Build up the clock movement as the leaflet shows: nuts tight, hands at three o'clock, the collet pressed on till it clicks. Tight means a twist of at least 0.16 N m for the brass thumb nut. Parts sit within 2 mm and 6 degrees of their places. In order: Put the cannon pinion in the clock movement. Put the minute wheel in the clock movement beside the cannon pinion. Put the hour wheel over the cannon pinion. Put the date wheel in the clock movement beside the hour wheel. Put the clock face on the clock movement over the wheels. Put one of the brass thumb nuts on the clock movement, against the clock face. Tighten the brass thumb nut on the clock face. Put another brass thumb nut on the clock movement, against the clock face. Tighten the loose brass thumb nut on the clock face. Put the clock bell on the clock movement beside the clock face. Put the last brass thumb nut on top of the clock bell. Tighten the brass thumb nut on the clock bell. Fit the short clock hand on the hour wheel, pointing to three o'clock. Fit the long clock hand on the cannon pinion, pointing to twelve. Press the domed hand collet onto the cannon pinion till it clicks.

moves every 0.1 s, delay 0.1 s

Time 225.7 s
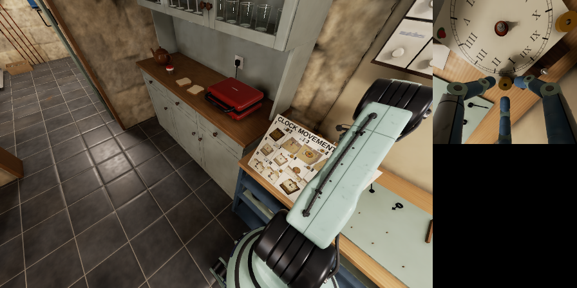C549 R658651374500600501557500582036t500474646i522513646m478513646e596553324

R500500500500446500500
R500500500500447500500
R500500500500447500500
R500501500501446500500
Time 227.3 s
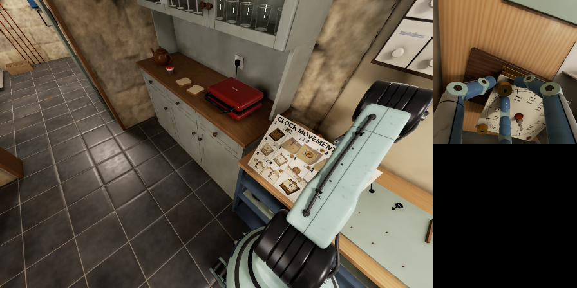C549 R658654374500600500411500455036t500474646i522513646m478513646e597555324

R499500500
R499500500500500499500t500504500i496498500m504497500
Rt500504500i496498500m504498500
Rt500504500i496498500m504498500
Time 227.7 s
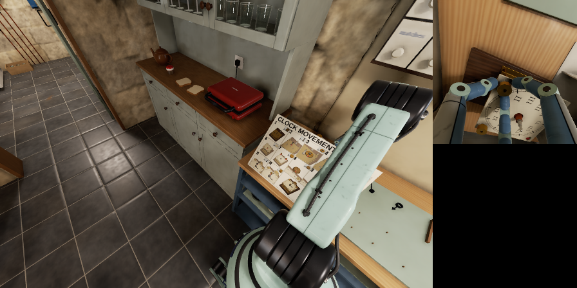C549 R658654374500600500411500455026t500479646i518511646m482510647e597554324

Rt500504500i496497500m504498500
R500499500500504500500t500504500i496497500m502499500
R500500500500524500500t500501500i499499499m502499499
R500500500500544500500t500506497i492496495m509494495
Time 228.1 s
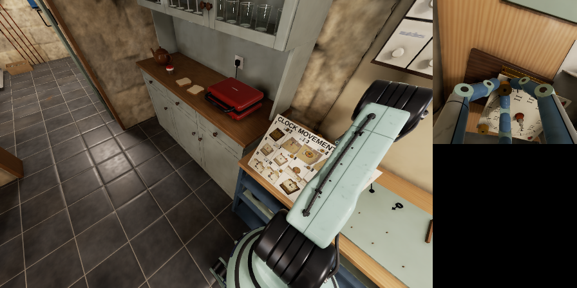C549 R658654374500600500405501470021t500482647i516509647m484510647e597554324

R500500500500552500500t500511494i485492491m516489491
R500500500499555500500t500514492i481490489m519487488
R500499500499556500500i482491490
R501499500500555500500m517487489
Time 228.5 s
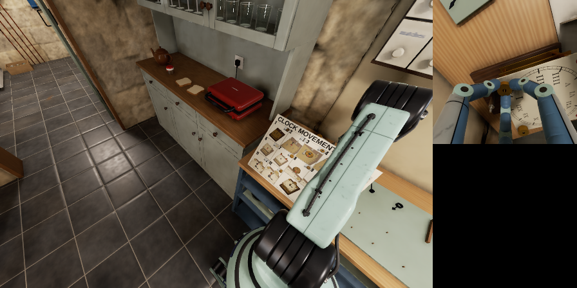C549 R658654374500600500413500549018t500483645i515508646m486510646e597554324

R501499500500556500500t500513494
R500499500500556500500
R500499500500555499500
R501499499499554500500
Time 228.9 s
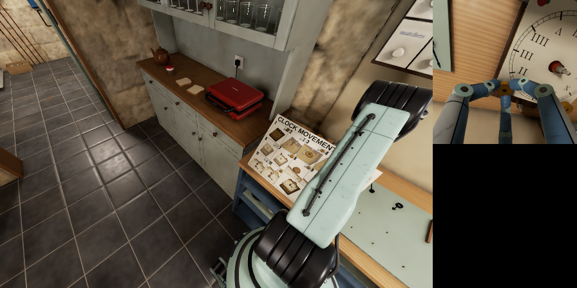C549 R658654374501600500479500598018t500483646i515508646m486510646e597554324

R501499499500554500500
R501499499500554500500m516486489
R500499499500554500500
R500499499500555500500
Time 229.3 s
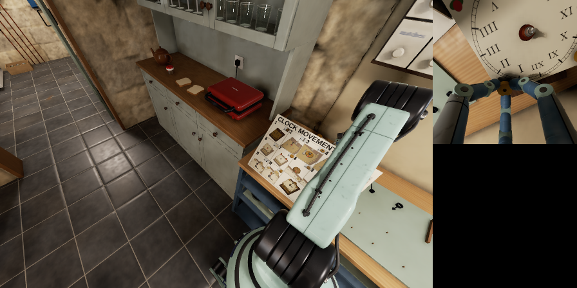C549 R658654374500600500558500581018t500483646i515508646m486510646e597554324

R500499499500555500500
R500499499499555500500
R500499499499556500500i482492490m515485489
R500500499500554500500
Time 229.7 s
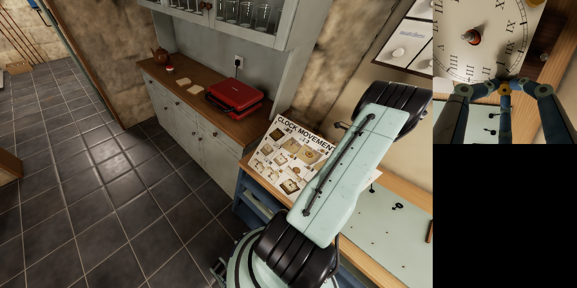C549 R658654374500600500599500511018t500483646i514508646m486509646e597555324

R500500499500555500500
R499499499500555500500
R499500499500555500500
R499500499500556500500
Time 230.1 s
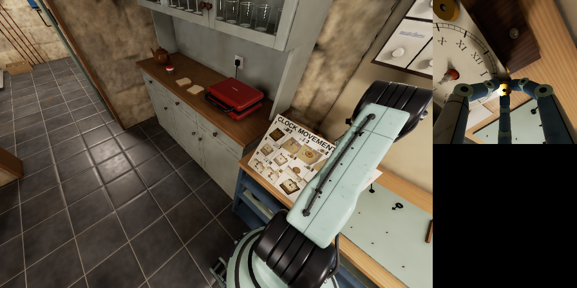C549 R658655374500600500575500434018t500483646i514509645m485508646e597554324

R499499499499555500500
R499499500499556500500
R499500500500556499500t500514493i484491491
R499500500500555499500
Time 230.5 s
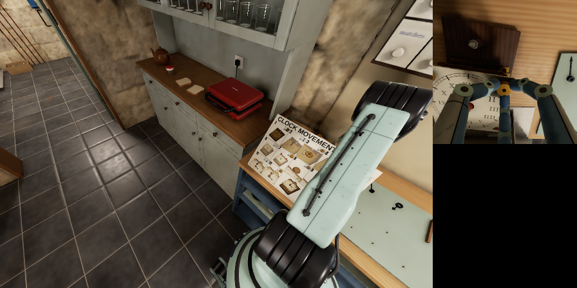C549 R658655374501600500500500400018t500482646i514509645m485508646e597554324

R500499500500555500500
R500500500500551500500
R500500501500532500500
R500499501500512500500
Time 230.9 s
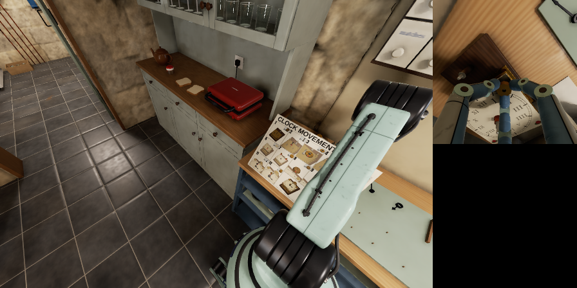C549 R658655374501600500437501423018t500483646i514509645m485508646e597554324

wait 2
Rt500511495i488493494m512490493
Rt500504498i496497498m504496498
Rt500499500i501500500m499500500
Rt500497500i503501500m497501500
Rt500495500i504502500m496502500
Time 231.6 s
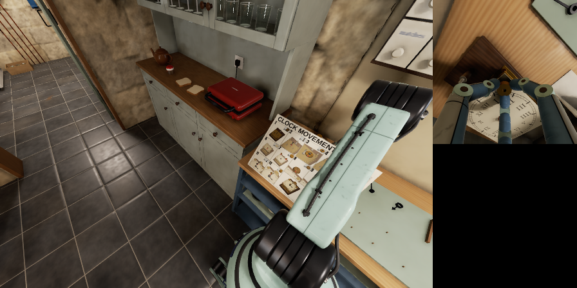C549 R658654374501600500435501424021t500481646i515510646m484510647e597554324

Rt500493500i506503500m494503500
Ri506503500m495503500
Rm497502500
R500500500500499500500
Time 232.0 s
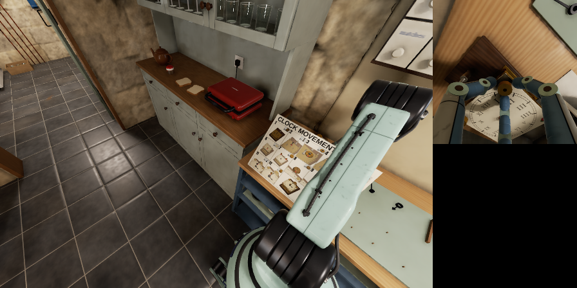C549 R658654374501600500435501424034t500474646i521513646m478512647e597554324

R500500500500493500500
R500498500500484500500
R500497500500468500500
R500496500500454500500
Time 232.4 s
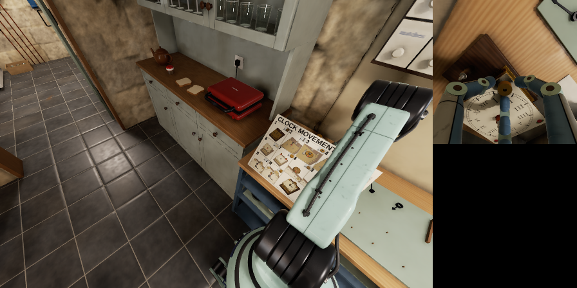C549 R658654374501600500450501413036t500474646i523513646m478513647e597554324

R500496499500447500500
R500496499500447500500
R500496500500446500500
R500496500500446501500
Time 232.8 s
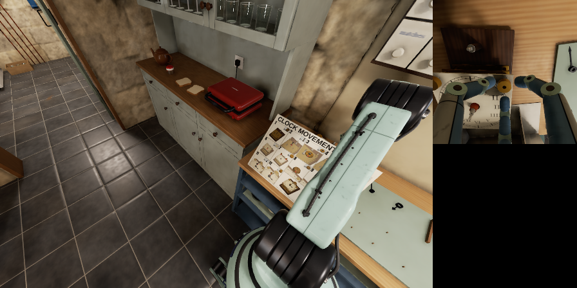C549 R658652374501600500527500404036t500474646i523513646m478513647e596553324

R500498500500446501500
R500500500500447500500
R500500500500446500500
R500500500500447500500
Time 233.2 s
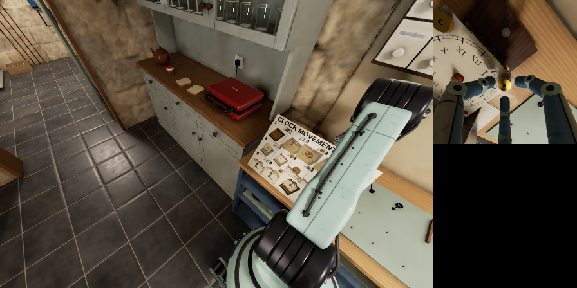C549 R658651374501600500589499454036t500474646i523513646m478513647e596553324

R500500500500446500500
R500500500500446500500
R500500500500447501500
R500500500500448501500
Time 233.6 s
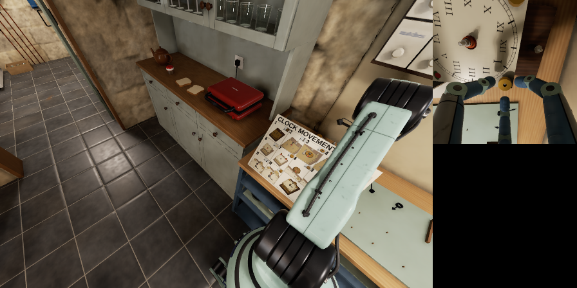C549 R658651374501600500594499535036t500474646i523513646m478513647e596553324

R500500500500447500500
R500500500500447500500
R500500500500446500500
R500500500500447500500
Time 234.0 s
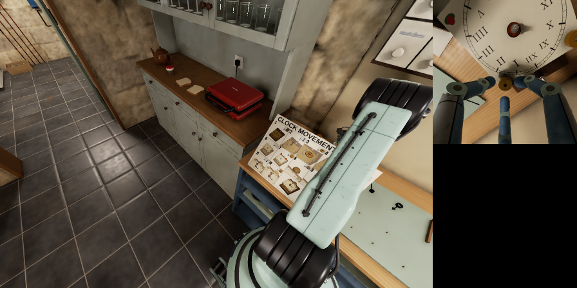C549 R658651374501600500538500592036t500474646i523513646m478513647e596553324

R500500500500447501500
R500500500500446501500
R500501500500445500500
R500501500500446500500
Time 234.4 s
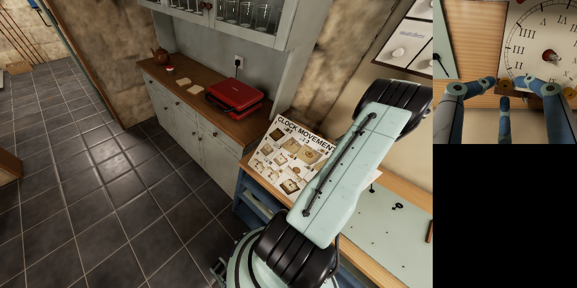C549 R658651374500600500459500591036t500474646i523513646m478513647e596553324

R500502500500446500500
R500504500501447500500
R500505500500447500500
R500505500500446500500
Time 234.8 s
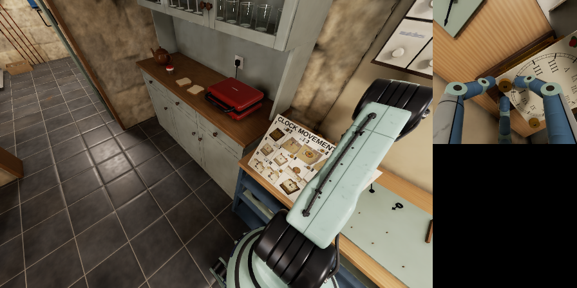C549 R658652374501600500405500533036t500474646i523513646m478513647e597554324

R500504500500446500500
R500504500500450500500
R500503500500468500500
hold
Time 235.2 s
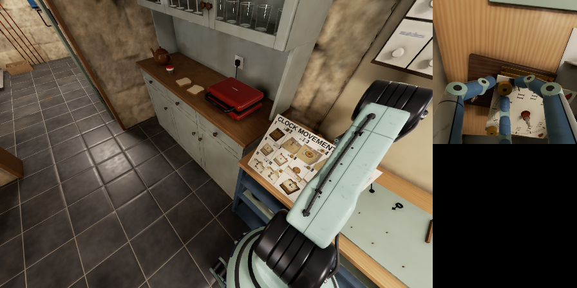C549 R658654374501600500409500458036t500474646i523513646m478513647e597554325

hold
hold
R499499500501500501500t500504500i497498500m504498500
hold
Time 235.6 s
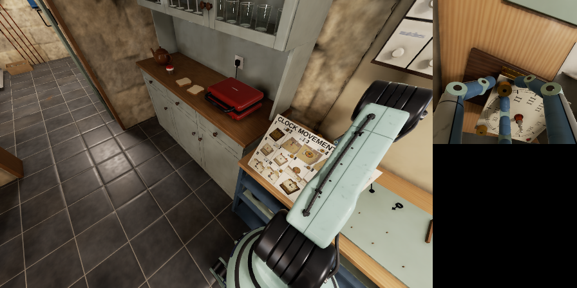C549 R658654374500600500411500455035t500475646i522513646m478513647e597554324

R500499500t500504500i497498500m504498500
Rt500504500i497498500m504497500
Rt500504500i497498500m504497500
R500500500500504500500t500504500i497498500m504497500
